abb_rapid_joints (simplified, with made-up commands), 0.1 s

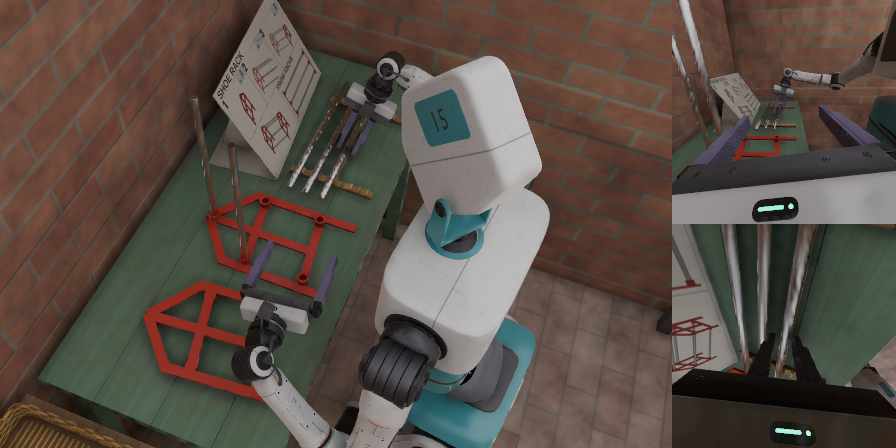R joints 24 57 -13 84 -99 88 82, 484 -409 32, 19 39 -90, -95 -14 -26, 32. L joints -4 17 8 134 -83 78 -40, 344 56 236, 20 -98 -7, -97 -21 13, 128. Torso joints 307. Base. Camera -41 686 1424, 25 -51 -82, -86 -50 5
T_ROB_R: MoveAbsJ [24.0,57.5,-12.6,83.6,-98.6,87.6,81.6], v10, fine, tool0;
T_ROB_R: g_MoveTo 31.7;
T_ROB_L: MoveAbsJ [-3.5,16.9,8.0,133.9,-83.4,77.8,-39.6], v10, fine, tool0;
T_ROB_L: g_MoveTo 128.0;
Set_torso [306.8];
Set_base [0.0,0.0,0.0];

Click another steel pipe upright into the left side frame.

T_ROB_R: MoveAbsJ [23.7,57.0,-12.9,82.8,-99.1,86.7,80.9], v80, fine, tool0;
T_ROB_R: g_MoveTo 0.0;
Set_base [-0.1,0.0,0.0];
